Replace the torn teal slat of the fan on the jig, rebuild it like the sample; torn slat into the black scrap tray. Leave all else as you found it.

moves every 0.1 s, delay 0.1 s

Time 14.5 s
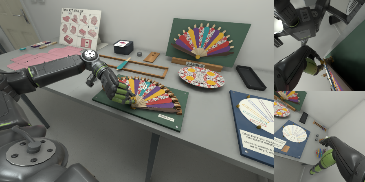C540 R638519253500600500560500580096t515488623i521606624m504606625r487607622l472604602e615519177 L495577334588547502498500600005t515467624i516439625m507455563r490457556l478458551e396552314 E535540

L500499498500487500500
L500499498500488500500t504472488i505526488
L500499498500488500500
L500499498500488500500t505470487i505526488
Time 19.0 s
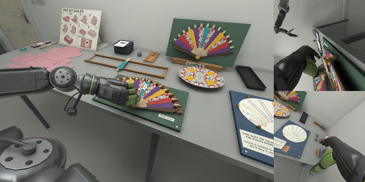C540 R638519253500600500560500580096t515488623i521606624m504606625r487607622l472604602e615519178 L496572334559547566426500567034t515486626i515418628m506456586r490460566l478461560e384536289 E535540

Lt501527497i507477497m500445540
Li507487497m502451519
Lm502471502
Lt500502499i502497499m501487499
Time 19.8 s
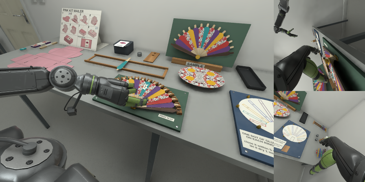C540 R638519253500600500560500580096t515488623i521606624m504606625r487607622l472604602e615519178 L496572334557550565425500567084t516503624i524405626m506404625r490460566l478461560e384535290 E535540

L502499501490500508500t499486500i500510499m500512500
L501499502489500510500t499486500i500511500m500512500
L501498502488500510500t500486500i500513500m500512500
L502498502488500510500t500488500i500513500m500512500
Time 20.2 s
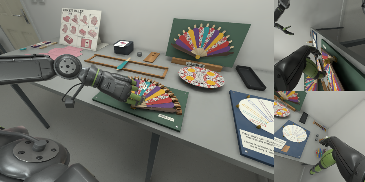C540 R638519253500600500560500580096t515488623i521606624m504606625r487607622l472604602e615519178 L496572334549568555426500567053t515485624i524417625m506417625r490460566l478461560e388531296 E535540

L502499502488500510500t500490500i500512500m500512500
L502499502488500510500t500492500i500511500m500512500
L502498501488500510500t500499500i500501500m500501500e512514526
L501498502489500510500t500499500i500504500m500504500e512509523
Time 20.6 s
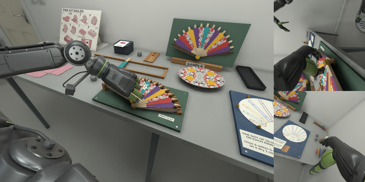C540 R638519253500600500560500580096t515488623i521606624m504606625r487607622l472604602e615519178 L496573334539581543426500567031t515476624i524430625m506430625r490460566l478461560e391534304 E535540

L500499502490500509500t500499500i500502500
L501499502491500508500
L502498501490500509500t500496499m500502499
L502498501489500509500t500498500m500501500
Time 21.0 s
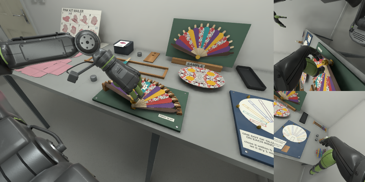C540 R638519253500600500560500580096t515488623i521606624m504606625r487607622l472604602e615520177 L496573334524593528425500567027t515475624i524432625m506432625r490460566l478461560e399528312 E535540

L502499502488500510500t500496499i500503499m500503499l501499499
L502500502488500510500t501492499i499505499m500505499r500500498l501499498
L502500502489500510500t500501500i500500501m500499500r500499500l501500500e522484512
L501500502489500509500t500503501i500498501m500498501r500500501l500500501
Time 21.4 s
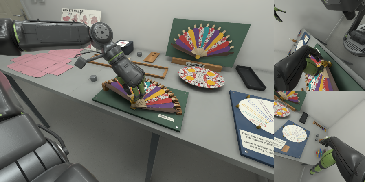C540 R638519253500600500560500580096t515488623i521606624m504606625r487607622l472604602e615520177 L496573334509599511426500567018t516469623i523436625m506436624r490460565l479461558e409517316 E535540

L501500502491500507500e515497511
L501499501494500505500
L500499500497500503500e505503505
L500499500498500502500
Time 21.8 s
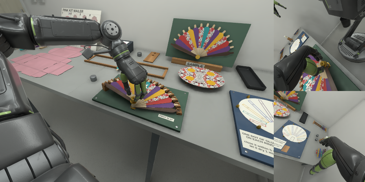C540 R638519253500600500560500580096t515488623i521606624m504606625r487607622l472604602e615520177 L496573334501600501426500567026t515474624i524433626m506433626r490460566l479461560e414516319 E535540

L499500500e500505503
Le498506503
hold
hold
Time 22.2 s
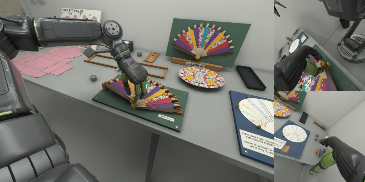C540 R638519253500600500560500580096t515488623i521606624m504606625r487607622l472604602e615520177 L496573334500600500426500567026t515474624i524433626m506433626r490460566l479461560e414518321 E535540

hold
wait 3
L499499499
hold
hold
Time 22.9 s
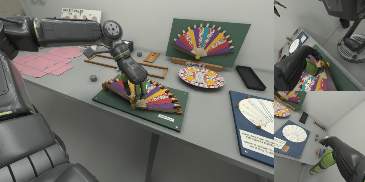C540 R638519253499600500560500580096t515488623i521606624m504606625r487607622l472604602e615520177 L496573334500600500426500567026t515474624i524433626m506433626r490460566l479461560e414518321 E535540

hold
L500505500
L501509500t500494500i500506500m500506500
L500507500
Lt500494500i500506500m500506500
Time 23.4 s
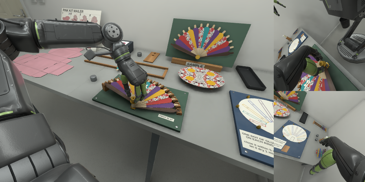C540 R638519253500600500560500580096t515488623i521606624m504606625r487607622l472604602e615520177 L496576334500600500426500567021t515471625i524435626m506435626r490460566l479461560e414519321 E535540

Lt500495500i500507500m500506500
Lt500500499i500506500m500501500
Lt500498499i500503499m500502499
Lt501492498i499502499m500504498r500500499l500500499
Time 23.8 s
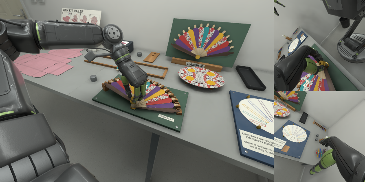C540 R638519253500600500560500580096t515488623i521606624m504606625r487607622l472604602e615520177 L496576334500600500426500567015t515470625i524441626m506439626r490460566l479461560e414519321 E535540

Lt501486497i499504498m500506498r500500497l500500497
Ll501500497
Li499505498r500500497
Lt501489497m499506497r500500497l501499498
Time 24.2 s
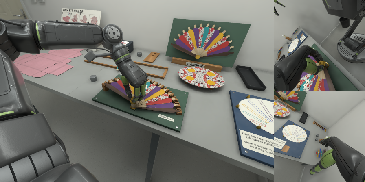C540 R638519253500600500560500580096t515488623i521606624m504606625r487607622l472604602e615520177 L496576334500600500426500567012t515467625i524441626m507439626r490460564l479461557e414519321 E535540

Lr500500497l500500498
Lr500500497l500500498
Lr500500497l500500498
L500499499500497500500
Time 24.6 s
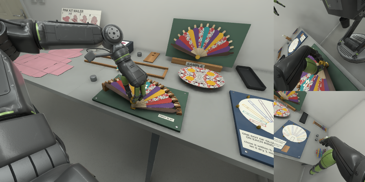C540 R638519253500600500560500580096t515488623i521606624m504606625r487607622l472604602e615520177 L496576334500600500426500567012t515467625i524441626m506440625r490460560l479460554e414519321 E535540

L500499499500477500500r500499497l500499498
L500499500500456500500
L500499499500447500500e473497472
L501499499500447500500t501488496i499506498m500506498r499499499l500499498
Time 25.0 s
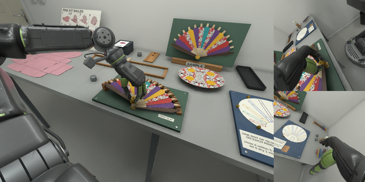C540 R638519253500600500560500580096t515488623i521606624m504606625r487607622l472604602e615520177 L496576334499600500402499519012t515467625i524441625m506440625r490460557l479459552e405520314 E535540

L501499499500453500500t501486496i499507498e502454464
L501499500500459500500t502485495m500507497r500499499
L501499500500462500500t502488496m500507497r500498499e535436461
L501499500500468499500t502490497i498505498m500506497e539447466
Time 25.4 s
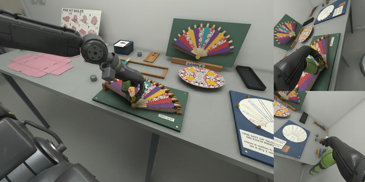C540 R638519253500600500560500580096t515488623i521606624m504606625r487607622l472604602e615519178 L496576334499600500410499455012t514467624i525441626m506439626r490458556l478459551e411497298 E535540

L501499500500474499500m500506498e537461474
L500500500499477500500e525478486
L500500500499477500500e512491496
L499500501499474500500e507497503
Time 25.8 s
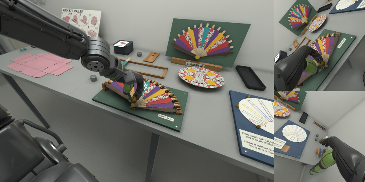C540 R638519253500600500560500580096t515488623i521606624m504606625r487607622l472604602e615519178 L497576334499600500432500426012t515467624i524441625m506440626r490457556l478458551e422486291 E535540

L499500501500468500500t502488496i499506498e510499509
L500500501500462500500t502489497e515500516
L500499501500457499500t502488496e521502524
L499499501500451500500t502487496i499507498m500507497e529505534
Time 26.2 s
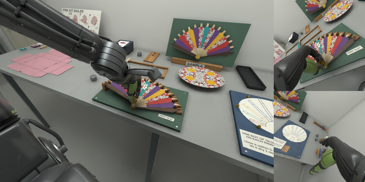C540 R638519253500600500560500580096t515488623i521606624m504606625r487607622l472604602e615519178 L497576335499600500472500404012t515467624i524441625m506439626r490457556l478458551e426485294 E535540

L499500501500446500500t502485496m500508497e534512542
L499500501500444500500i498508498e536519544
L499500501499444500500e533523541
L498500501499445500500i498508497e529526537
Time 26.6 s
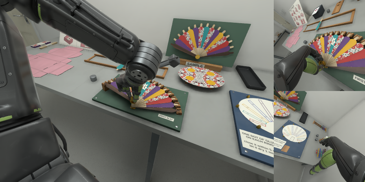C540 R638519253499600500560500580096t515488623i521606624m504606625r487607622l472604602e614519178 L496576335500600501559500419012t515467625i524441626m506440626r490457556l478458551e443493314 E535540

L498500500499445500500e524526532
L497500500499445500500e518524525
L497499501499460500500t501492498i499504499m500504498
L497499501500481500500t500499500i500500501m500499500
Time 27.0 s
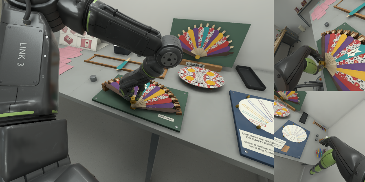C540 R638519253499600500560500580096t515488623i521606624m504606625r487607622l472604602e614520177 L496576335500600499598500480012t514468625i524442625m506440626r490457556l478458551e451502324 E535540

L498499500500495500500t500502500i500497500m500498500
Lt500504500i500496500m500496500
Lt501507499i500491499m500493499r500501502l500501501
Lt501507499i500491499r500503503l501502505
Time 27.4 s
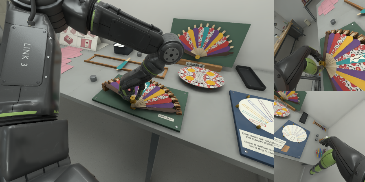C540 R638519253499600500560500580096t515488623i521606624m504606625r487607622l472604602e615520177 L496576335500600499599500485021t514472625i524437626m506435626r490457556l478459551e452502324 E535540

Lt501503500i500495500m500497500r500502506l500501504
Li500499500r500501504l501502504
L499500499500513500500t500498500m500501500r500500503l500501504e495502501
L499502499501535500500i500501500r500500502l501501504
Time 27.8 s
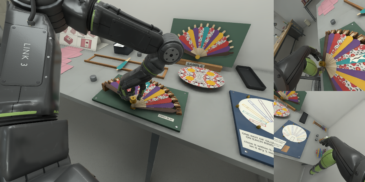C540 R638519253499600500560500580096t515488623i521606624m504606625r487607622l472604602e614520177 L496576335500600499598500482028t515475625i524432625m506432626r490460561l478461556e452502324 E535540

L499502499501551500500r500500502l500499503e476503499
L499500499500556499500r500500502l501500502
L499499499500556499500r500500502l500500501
L499498499500556500500r500500502e450520497
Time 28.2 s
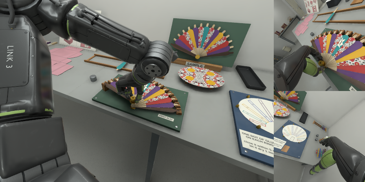C540 R638519253499600500560500580096t515488623i521606624m504606625r487607622l472604602e614519178 L496576335500600500551500414026t515474624i524432625m506433625r490460564l479461559e437505324 E535540

L499499500500555500500r500500502
L499500500500555499500
L499499500500554499500
L499499500501552500500
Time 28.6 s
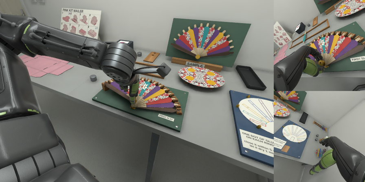C540 R638519253499600500560500580096t515488623i521606624m504606625r487607622l472604602e615519178 L496576334500600499470499404026t515474624i524432625m506433625r490460566l478461560e412521321 E535540

L499499500501550500500
L499500500500548500500
L500500500500547500500
L500499500501547500500
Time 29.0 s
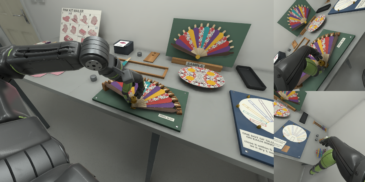C540 R638519253500600500560500580096t515488623i521606624m504606625r487607622l472604602e615519178 L497576334499600499414499449026t515474624i524432625m506433625r490460566l478461560e400539317 E535540

L500499500501547500500
L499499501500547500500e507497507
L499500501500548500500
L500500500500550500500
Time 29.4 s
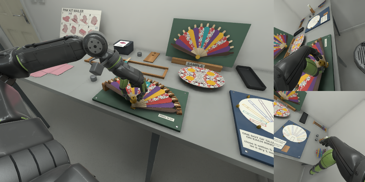C540 R638519253500600500560500580096t515488623i521606624m504606625r487607622l472604602e615519178 L496576334499600500402499517026t515474624i524432625m506433625r490460566l478461560e403538319 E535540

L500499500500553499500
L500499499500555499500e537480523
L499499499500556499500
L499500499500556500500
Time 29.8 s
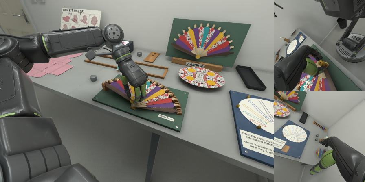C540 R638519253500600500560500580096t515488623i521606624m504606625r487607622l472604602e615519177 L496576334499600500445500584026t515474624i524432625m506433625r490460566l478461560e418529328 E535540

L499500500500557500500e547481517
L500500500500557500500e546476510
L500500499501556500500
L499499499501556500500e539479501
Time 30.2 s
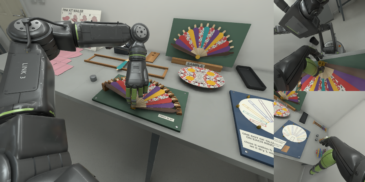C540 R638519253499600500560500580096t515488623i521606624m504606625r487607622l472604602e615519177 L496576334499600500527500596026t515474624i524432625m506433625r490460566l478461560e438521333 E535540

L499499500500556500500
L499499499500556500500
L499500499500556500500
L499500500500552500500t500496500i500505500m500505500e511485494
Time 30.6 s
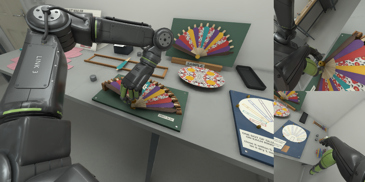C540 R638519253499600500560501580096t515488623i521606624m504606625r487607622l472604602e614519178 L496576334500600501590500543026t515474624i524432625m506433625r490460566l478461560e449516333 E535540

L499500500500535500500
L499499499500516500500t500496500i500506500m500505500
L499499499500506500500t500499500i500506500m500505500
Lt500502500i500506500m500505500
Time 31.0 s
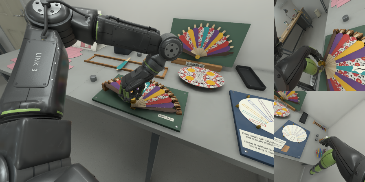C540 R638519253499600500560500580096t515488623i521606624m504606625r487607622l472604602e614519178 L496576334499600501600501510017t515470624i524439626m506438625r490460566l478461560e450513332 E535540

Li500506500m500505500
Li500506500m500499500
Li500506500
Lt500495499i499502499m500503499
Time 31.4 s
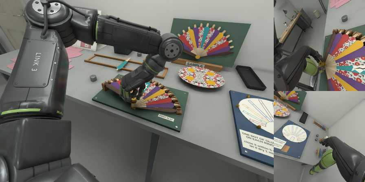C540 R638519253499600500560500580096t515488623i521606624m504606625r487607622l472604602e615519177 L496576334499600501600501509016t515473624i525444626m506440626r490460566l478461560e450513331 E535540

Lt500490498i498503498m500506498r500500498l501499498
L499499500500496500500i499502498r500500497
L498499500500476499500i499503499l501500497
L498499500500456499500t501491498i499504498m499505498r500500497l500500497
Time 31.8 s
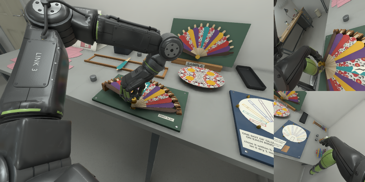C540 R638519253499600500560500580096t515488623i521606624m504606625r487607622l472604602e614519178 L496576334500600501597500525013t515471624i524445625m507441625r490460564l479460557e450513332 E535540

L499499500500446500500t502489498i499505499m499506498r500500497
L499499500500444500500t502488497i499505498m499507497r500500497l500500498
L499499500500445500500t502487496i499505498m500508497r500500497l501499498
L498499500500445500500t502489497l501499498
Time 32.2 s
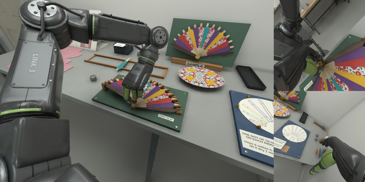C540 R638519253499600500560500580096t515488623i521606624m504606625r487607622l472604602e614519177 L496576334499600501556500583012t515470624i524446625m506441626r490460561l479461555e446514332 E535540

L499498500500445499500t502491498i499503499m500507497r500499497l500499498
L499498500500445499500t502490498i499504499m499508497l500500498
L499498499500445500500t502488496i499505498m499509496l500499498e456505484
L499499499500445500500t502486496i499506498r499499498
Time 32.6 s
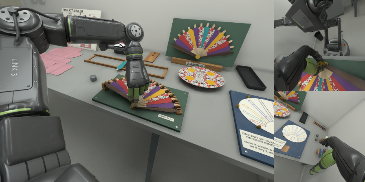C540 R638519253499600500560501580096t515488623i521606624m504606625r487607622l472604602e615519177 L496576334499600500466500594011t515470624i524446625m506442626r490459558l479459552e426517327 E535540

L500499499500445500500t501486496l500499499
L500498499501445500500t501485496m500510496r499499499
L499499499501445500500r500498499e462507472
L500499499500446500500
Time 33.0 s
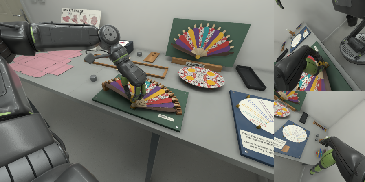C540 R638519253499600500560501580096t515488623i521606624m504606625r487607622l472604602e615519177 L496576334499600500412499547010t516469624i524447625m506441626r490458556l478458551e411521320 E535540

L501499499500448500500e484477468
L501499499500450500500
L500499499501456500500
L499499499500464500500
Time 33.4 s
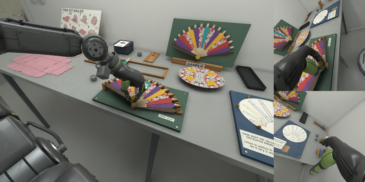C540 R638519253500600500560500580096t515488623i521606624m504606625r487607622l472604602e615519177 L497576334500600500404500472010t516469624i524447625m507441626r490457556l478458551e404511306 E535540

L500499500500468500500e542445465
L500499500500470501500e541458472
L500499499499473501500t501487496e526478486
L499500500499475500500t500490497i499503499m499509496e512492498
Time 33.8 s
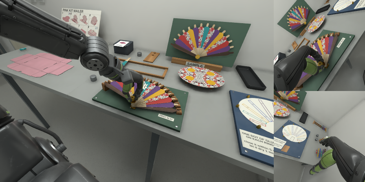C540 R638519253499600500560500580096t515488623i521606624m504606625r487607622l472604602e614519178 L496576334499600500430499429011t516469624i524447625m507441626r490457556l478458551e422486290 E535540

L499500501500476499500e507498505
L499499500500477500500e507499507
L499499500500471500500e511500512
L499500501500459500500e520502523
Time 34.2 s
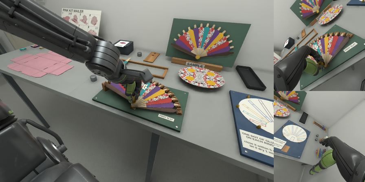C540 R638519253500600500560500580096t515488623i521606624m504606625r487607622l472604602e615519178 L496576334499600500462500407011t515470624i524446625m506441626r490457556l478458551e426485293 E535540

L500500501500450500500e529505534
L500500500499446500500t501487497m500510496e534511541
L499500500499445500500t501486496i499504498m500511495e535517543
L498500501500444500500t501485496e534523542
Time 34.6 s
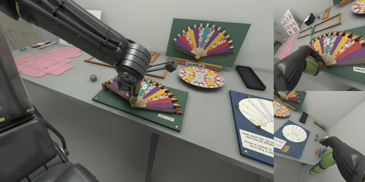C540 R638519253500600500560500580096t515488623i521606624m504606625r487607622l472604602e615519178 L496576335500600500538500408011t515470624i524447625m507441626r490457556l478458551e439490310 E535540

L498500500500444500500m499511495e530526538
L498500500500444500500i499504499e525527532
L498500500499452500500t501491498i499502500m499507497e518523524
L498500500499470500500t500499500i500501500m500501500
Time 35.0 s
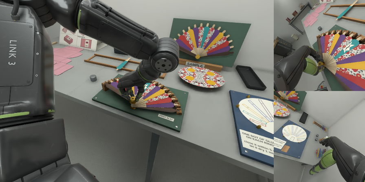C540 R638519253499600500560500580096t515488623i521606624m504606625r487607622l472604602e614519177 L496576334500600500593500463011t515470624i524446625m506441626r490457556l478458551e450501323 E535540

L498500500500486500500t500502500i500498500m501498500e504505505
Lt500504500i500496500m501496500
L499500500500508500500t500507500i500488500m500491500r500501501l500501501
L499499500500530500500i500486500m499491499r500501502l501502503
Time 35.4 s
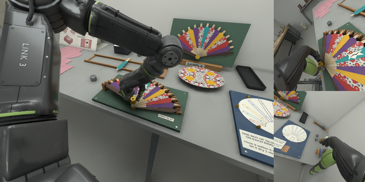C540 R638519253499600500560500580096t515488623i521606624m504606625r487607622l472604602e614519177 L496576335500600500595501470019t515474625i524442625m507437626r490457556l478459551e451502324 E535540

L499499500500547499500t500501500i500490500m499495499r500502506l500502505e475503498
L499499500500554499500t500498499i500496500r500501504
L499499500500555500500t500497500m500501500r500503504e457514499
L499499499500555500500t500498500r500501505l501500502
